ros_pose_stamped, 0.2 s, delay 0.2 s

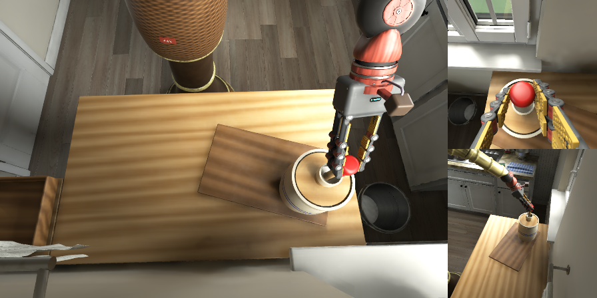R 644 542 342, 58 17 -80, 28 -96 0, 39. Camera 815 314 828, -31 -6 -95, -16 99 -1
pose: {position: {x: 0.6445, y: 0.5416, z: 0.3420}, orientation: {x: -0.939, y: -0.133, z: -0.315, w: 0.046}}
gripper: {position: 0.0391}

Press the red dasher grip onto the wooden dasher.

pose: {position: {x: 0.6458, y: 0.5429, z: 0.3463}, orientation: {x: -0.939, y: -0.133, z: -0.315, w: 0.045}}
gripper: {position: 0.0297}
